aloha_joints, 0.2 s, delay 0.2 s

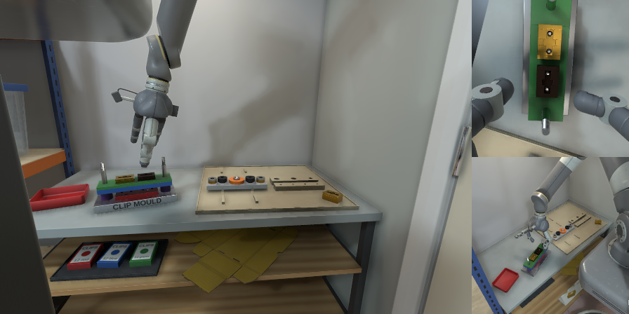R joints 39 57 38 110 -46 36 -3, 540 10 138, -5 25 -97, 97 24 2, 61, tips 0 -52 176, 30 125 157, 0 33 160, -30 125 157. Torso joints 995. Camera -124 -149 292, 96 -14 -25, -15 -99 1
[0.673, 1.001, 0.665, 1.924, -0.805, 0.626, -0.061, 0.40, 0.000, -0.052, 0.176, 0.030, 0.125, 0.157, 0.000, 0.033, 0.160, -0.030, 0.125, 0.157, 0.995]

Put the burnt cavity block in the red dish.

[0.684, 1.022, 0.673, 1.919, -0.834, 0.623, -0.042, 0.26, 0.000, -0.033, 0.161, 0.030, 0.124, 0.157, 0.000, 0.028, 0.159, -0.030, 0.124, 0.157, 0.995]
